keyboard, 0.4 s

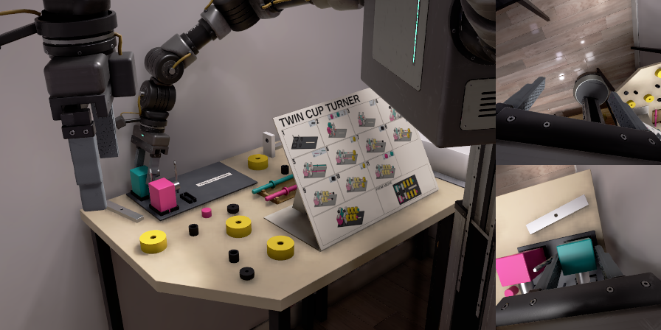R -289 605 1270, -24 95 -19, -62 0 79, 57. L -155 229 498, 0 100 0, -12 0 99, 110. Camera 668, -2 42 91, 100 4 0

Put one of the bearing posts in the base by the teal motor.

R> d9 r30 w4 e4
